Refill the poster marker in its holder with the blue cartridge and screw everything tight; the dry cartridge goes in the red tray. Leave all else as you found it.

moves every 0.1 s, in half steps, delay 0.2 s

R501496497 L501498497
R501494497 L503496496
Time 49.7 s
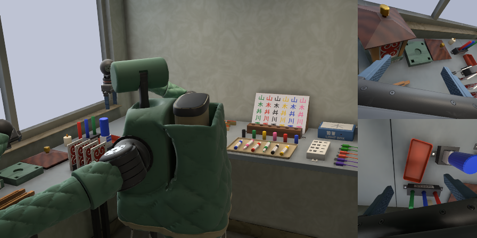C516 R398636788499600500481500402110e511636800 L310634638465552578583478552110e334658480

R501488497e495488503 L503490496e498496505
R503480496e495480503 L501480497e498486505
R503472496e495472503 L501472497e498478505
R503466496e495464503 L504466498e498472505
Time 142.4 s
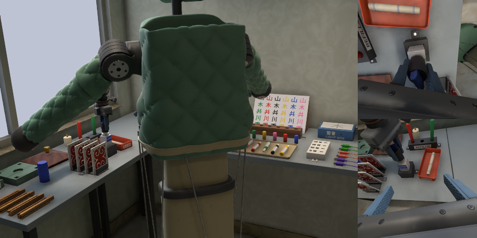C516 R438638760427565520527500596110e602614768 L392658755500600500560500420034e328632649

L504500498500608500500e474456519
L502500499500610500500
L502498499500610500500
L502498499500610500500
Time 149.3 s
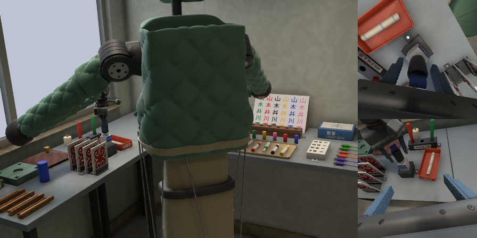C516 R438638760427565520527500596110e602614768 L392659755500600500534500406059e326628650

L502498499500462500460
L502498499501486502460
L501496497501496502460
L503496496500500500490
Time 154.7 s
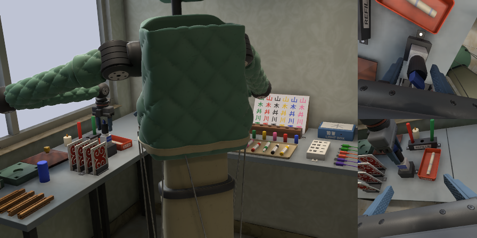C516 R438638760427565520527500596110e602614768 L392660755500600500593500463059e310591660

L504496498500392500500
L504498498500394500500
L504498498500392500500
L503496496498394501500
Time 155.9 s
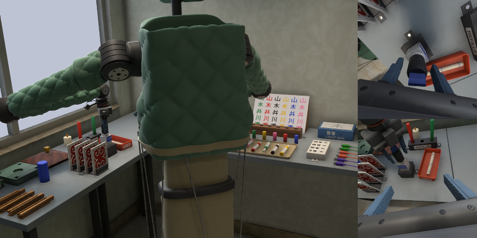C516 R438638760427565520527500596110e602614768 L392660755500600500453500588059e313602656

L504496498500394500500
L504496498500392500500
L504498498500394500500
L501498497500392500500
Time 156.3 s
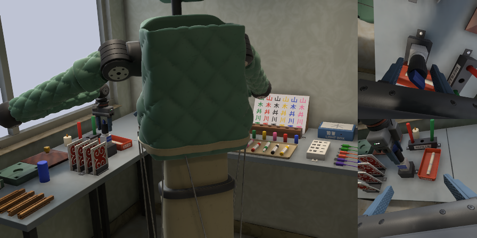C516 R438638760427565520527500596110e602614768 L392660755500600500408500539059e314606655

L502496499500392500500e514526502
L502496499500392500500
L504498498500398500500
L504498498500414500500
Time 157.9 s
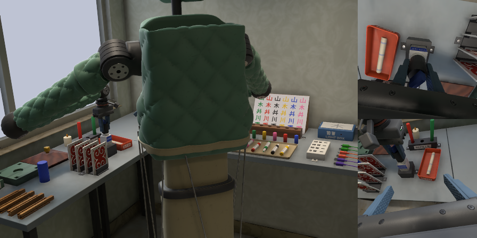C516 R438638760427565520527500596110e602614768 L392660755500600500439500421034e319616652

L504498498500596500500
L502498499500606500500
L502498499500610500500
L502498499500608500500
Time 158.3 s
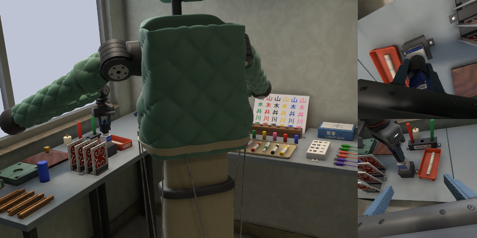C516 R438638760427565520527500596110e602614768 L392660755500600500403500475034e317611654

L504496498500608500500e490472516
L504496498502610499500
L502498499502610499500
L502496499502612499500
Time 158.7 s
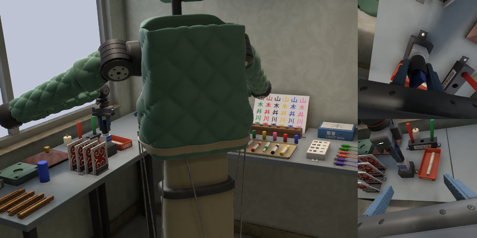C516 R438638760427565520527500596110e602614768 L392660755500600499414500551034e314605656

L502496499502610499500
L504496498503608501500
L504496498503610501500
L503496501502610499500
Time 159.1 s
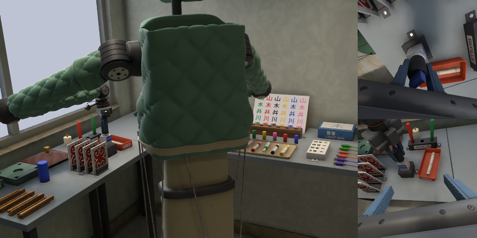C516 R438638760427565520527500596110e602614768 L392660754500600500478500597034e313601657

L503496501501604497500
L504496500502584499500
L502496499502558499500
L503496501500532500500
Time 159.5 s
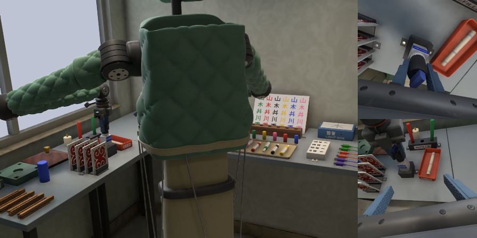C516 R438638759427565520527500596110e602614768 L392660754500600500547500588035e311597658

hold
hold
hold
L502496499502520499500
L502496499502542499500
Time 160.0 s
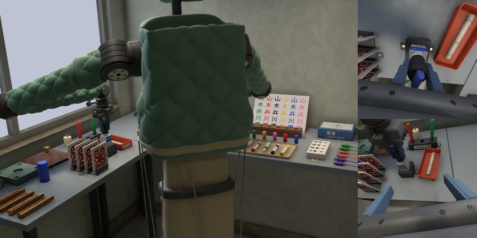C516 R438638760427565520527500596110e602614768 L392660754500600499558501582034e311597658

L504496500502564499500
L504496500502572499500
L504496500502562499500e500490513
L504496500502542499500
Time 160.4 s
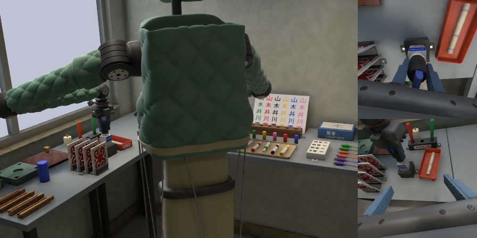C516 R438638760427565520527500596110e602614768 L392660754500600499576500565035e311596658

L504496500502526499500
hold
hold
L505496497500504500524
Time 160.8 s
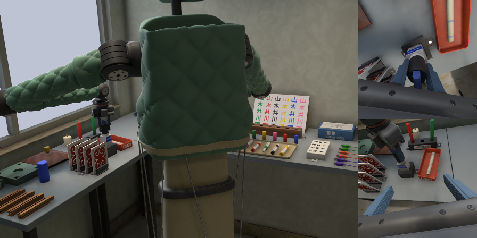C516 R438638760427565520527500596110e602614768 L392660755500600500593500538035e310593659

hold
hold
hold
L502496499
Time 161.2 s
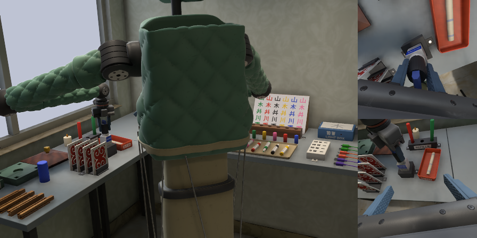C516 R438638760427565520527500596110e602614768 L392660755500600500593500537057e310594659

L502488499
L501474497500498500500
L501450497500490500500
L500432496500480500500
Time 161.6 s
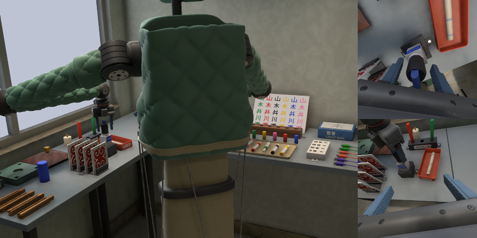C516 R438638760427565520527500596110e602614768 L392659755500600500593500536059e310593659

L491420485500470500500
L478422466500462500503
L458448443500460500500
L444480422500460500504
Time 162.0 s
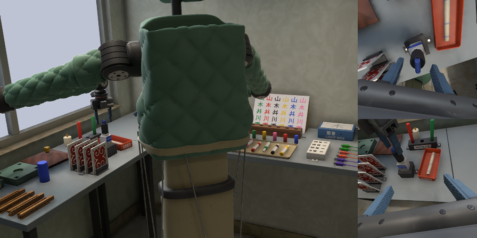C516 R438638760427565520527500596110e602614768 L390645753500600500586500551059e307587655

L435494413500460500500
L434498411498458501500
L436498415498460501500
L438498419500460500503
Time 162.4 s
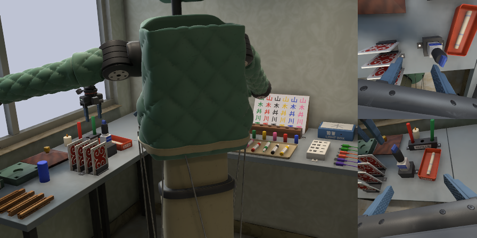C516 R438638759427565520527500596110e602614768 L378640737501600501567499574063e302575632

L438496419500460500500
L439496416500462500500
L436498415498460501500
L436498415498460501503
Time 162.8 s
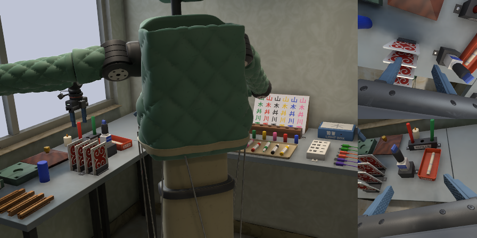C516 R438638760427565520527500596110e602614768 L366641722501600500546499589066e301562615

L436496415500460500500
L436496415500460500500e527422417
L436496415500460500500
L437500417500460500503
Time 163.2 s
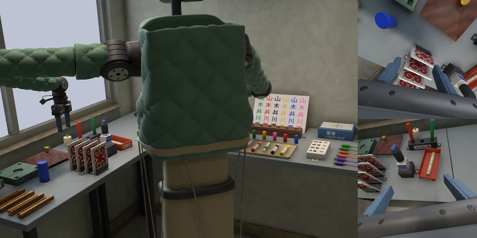C516 R438638759427565520527500596110e602614768 L350641701500600500514500599069e307537589

L440510418498460501500
L445524424498460501500
L459554444500460500500
L475580465500462500500e489524514
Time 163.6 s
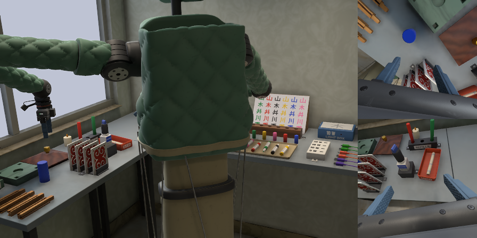C516 R438638759427565520527500596110e603614768 L338642686500600500488500599072e313525578

L491588485498460501500
L498572496499462503500
L504552498501466502500
L505530496500474500500
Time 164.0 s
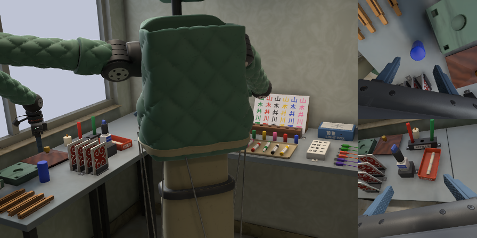C516 R438638760427565520527500596110e602614768 L331659678501600500456501590072e312528580

L505510497500486500500
hold
hold
hold
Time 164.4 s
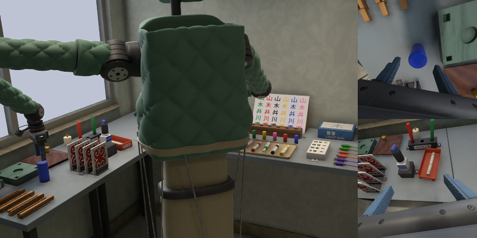C516 R438638760427565520527500596110e603614768 L331665678501600500443500582072e311530581

hold
hold
L502504499500490500500
L502514499500480500500
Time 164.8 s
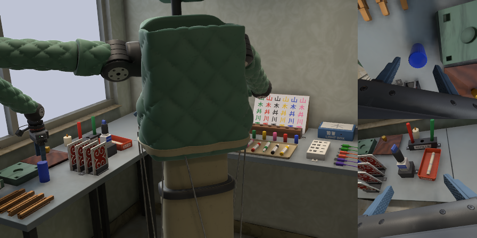C516 R438638760427565520527500596110e602614768 L331665678500600500443500582072e311530582

L502530499500470500500
L502544499500462500500
L502556499500460500500
L502558499501460502500
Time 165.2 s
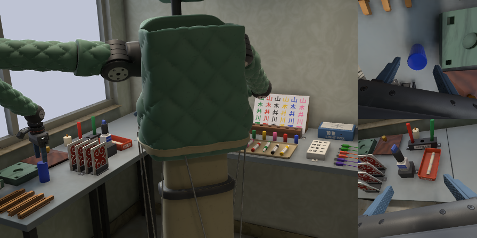C516 R438638759427565520527500596110e602614768 L331669678501600500433500574072e310532583

L504550498501460502500
L504538498500462500500
L503526496500468500500
L503516496500476500460
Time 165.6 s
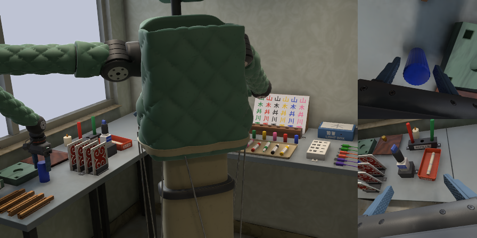C516 R438638760427565520527500596110e602614768 L331682678500600500412500547072e306541590

L504506498500486500460
L502500499500494500460
L502498499501498502460
L502498499501500502490
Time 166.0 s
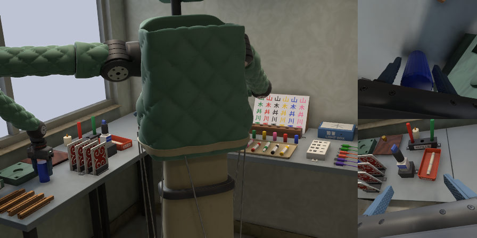C516 R438638759427565520527500596110e603614768 L331686678501600500406501534057e306542591

L502498499500500500490
L502496499500500500490
hold
hold
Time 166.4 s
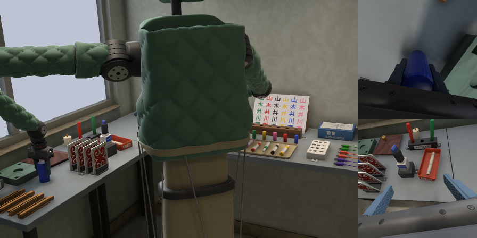C516 R438638760427565520527500596110e602614768 L331686678500600500406500533045e306542591

hold
L504486498
L504474498
L502452499
L502430499e511476473
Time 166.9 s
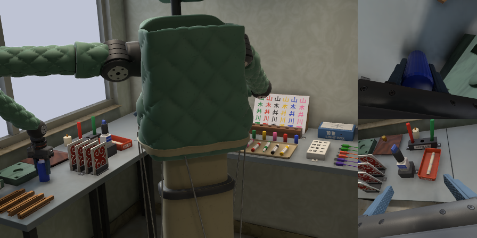C516 R438638760427565520527500596110e603614768 L331684678500600500406500533045e306541590

L501408497500490500500e518468458
L503396496500480500500
L503394496500470500500
L502392499499464498500
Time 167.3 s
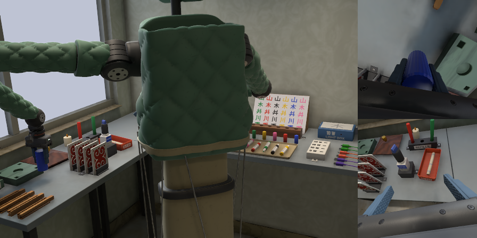C516 R438638759427565520527500596110e603614767 L331666678500600500403500526045e311532581

L505392502499460498500
L508394507500460500500
L523408525500460500500e507502486
L539422546500460500500
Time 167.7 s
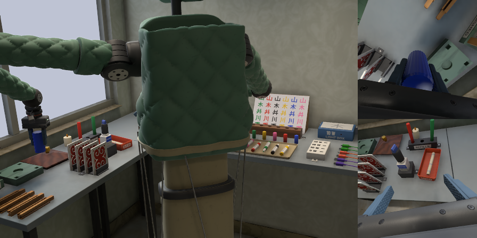C516 R438638760427565520527500596110e603614768 L331646678500600500400500502045e315525573

L555452565500460500500
L564478576500460500500
L568494585500460500500
L568498585500460500500
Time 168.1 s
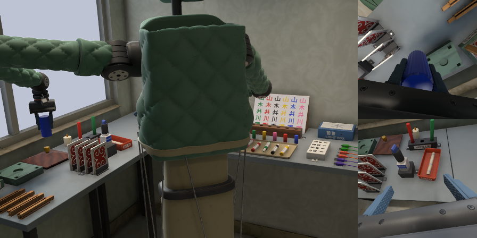C516 R438638760427565520527500596110e602614768 L341633691500600500405500469045e312531578

L571498582500460500500
L572498579500460500500
L571496582500460500500
L569498581500460500500
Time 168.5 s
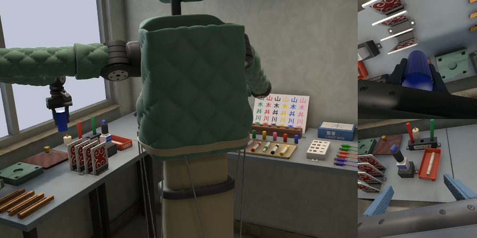C516 R438638760427565520527500596110e602614768 L356633709500600500418500443045e304548598

L569498582502458499500
L569498581503460501500e496578619
L569498581501460502500e500570623
L569498581500460500500e511572627
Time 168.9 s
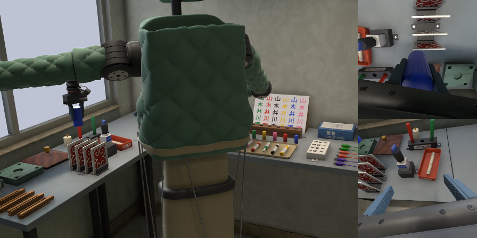C516 R438638760427565520527500596110e602614768 L369633727500600500438500421045e301564622

L568498579500462500500e517568622
L568498579500460500500e524564621
L561498569503460501500e526550607
L551498558503462501500
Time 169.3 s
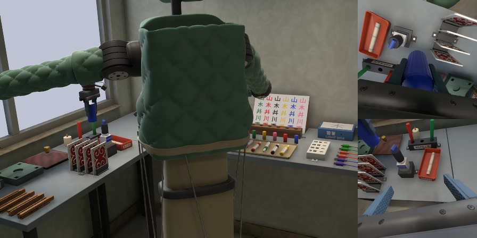C516 R438638760427565520527500596110e602614768 L384634745500600499464499407045e304578647

L537498540502466499500
L524496522500470500500
L511496508500462500500
L505496502500448500500
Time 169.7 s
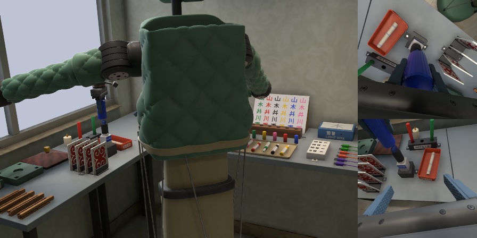C516 R438638760427565520527500596110e602614768 L391634754500600500486500401045e307583658

L504498498500436500500
L504498498500428500500
L502496499501436502500
L502496499501450502500
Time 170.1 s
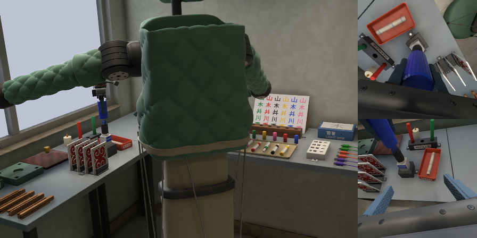C516 R438638759427565520527500596110e602614768 L392634754501600500533500406045e308586660

L504496498500472500500
hold
hold
L502508499e502500508
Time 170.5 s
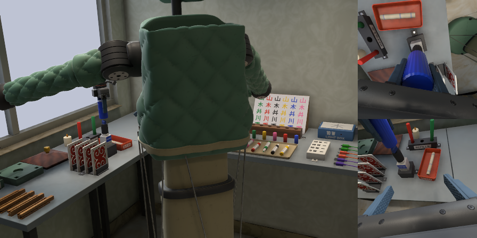C516 R438638760427565520527500596110e602614768 L392634755500600500555500416045e309587660

L502520499
L502536499
L504550498
L504558498
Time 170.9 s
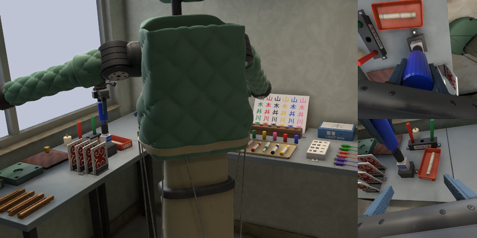C516 R438638760427565520527500596110e602614768 L392637755500600500554500416045e308587660

L503556496
L501544497
L501526497
L504512498
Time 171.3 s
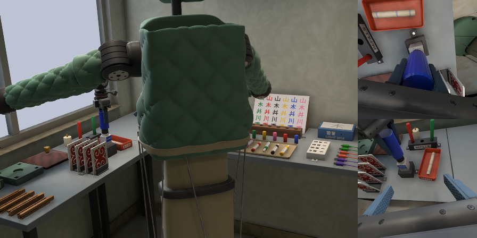C516 R438638760427565520527500596110e602614768 L392650755500600500554500416045e310592659

hold
hold
hold
L502502499
L502506499
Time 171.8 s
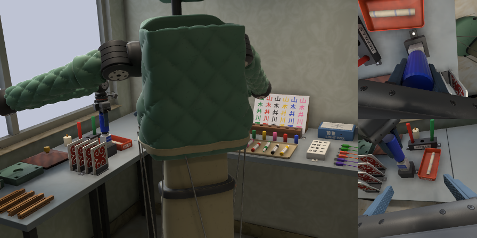C516 R438638760427565520527500596110e602614768 L392652755500600500554500416045e310593659

L504510498
L504512498
L504512498
L504508498
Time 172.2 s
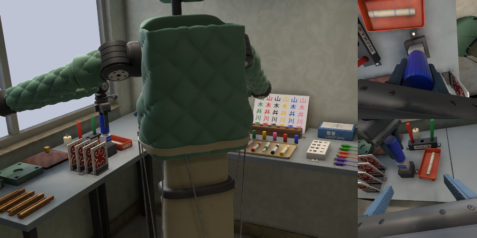C516 R438638760427565520527500596110e602614768 L392654755500600500554500416045e310594659

hold
L502504499
hold
hold
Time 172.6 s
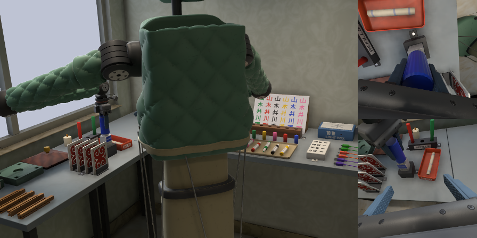C516 R438638759427565520527500596110e602614768 L392655755500600500554500416045e310594659

L501502497502508499500
L501500497502514499500
L501500497500518500500
L501500497500516500500
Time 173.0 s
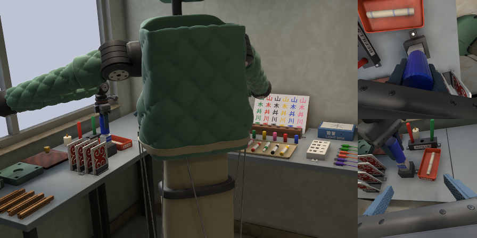C516 R438638760427565520527500596110e602614768 L392655755501600500550500413045e310594658

L503500496500504500500
L503500496501490502500e502498510
L504502498501482502500
L502504499500482500500
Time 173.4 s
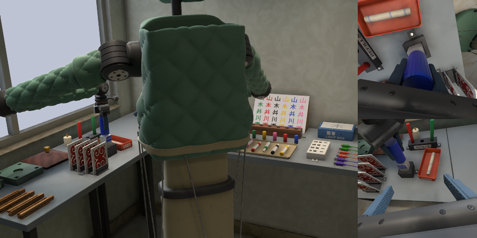C516 R438638760427565520527500596110e602614768 L392656754500600500547500412045e310594658

L504504498500488500500
hold
hold
hold
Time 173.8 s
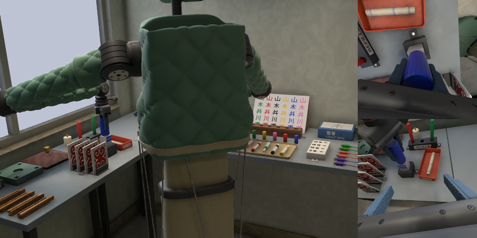C516 R438638760427565520527500596110e602614768 L392657754500600500555500416045e310594658

L502500499500524500500
L502500499500552500500
L502500499500580500500
L502500499500598500500
L502500499502606499500e499486512
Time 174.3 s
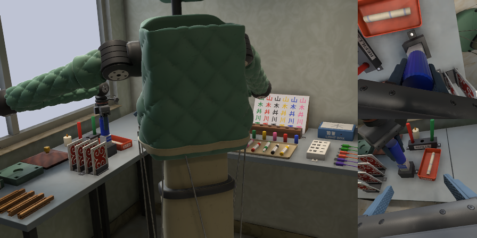C516 R438638760427565520527500596110e602614768 L392657754500600500533500406045e310593659

L502500499502608499500
L502500499500610500500
L504500498500610500500
L504500498502610499500e499486512
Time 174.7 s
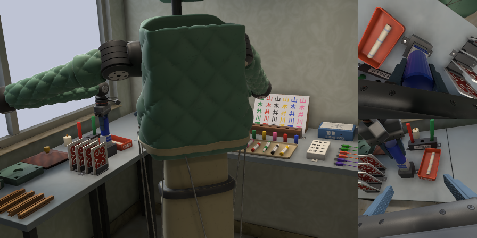C516 R438638760427565520527500596110e602614768 L392657754500600500467500406045e309590660

L502500499502608499500
L502500499500606500500
L504498498500608500500
L504500498500610500500
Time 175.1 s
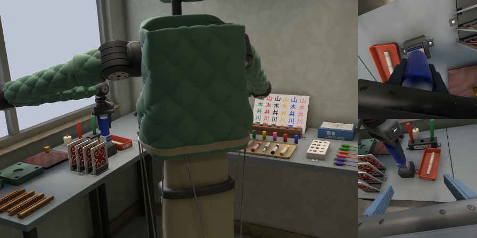C516 R438638760427565520527500596110e602614768 L392657754500600500406500466045e309587661

L504500498500610500500e500486513
L502498499499608498500
L502498499499608498500
L504498498500608500500
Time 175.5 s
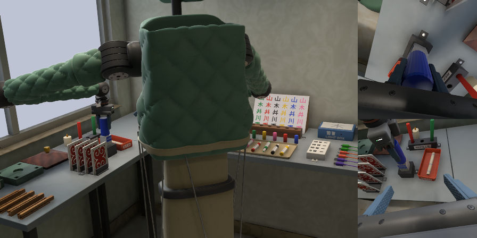C516 R438638760427565520527500596110e602614768 L392657754500600500410500543045e308583662

L504500498500606500500e500488515
L504498498500608500500
L504498498500606500500
L504498498500608500500
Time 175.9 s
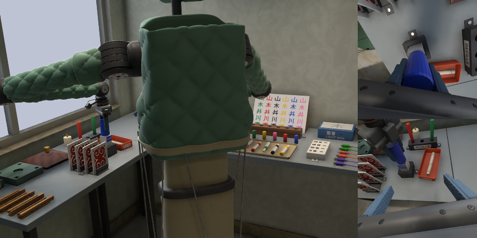C516 R438638760427565520527500596110e602614768 L392657755500600500468500595045e308581663

L502498499500606500500
L502498499500608500500e500486513
L503498496500608500500
L504498498500608500500
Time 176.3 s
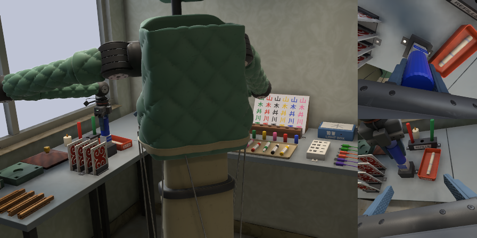C516 R438638760427565520527500596110e602614768 L392658755500600500544500590045e307578664

L504498498500608500500
L502498499500608500500
L503498496500606500500e501490513
L503498496500606500500
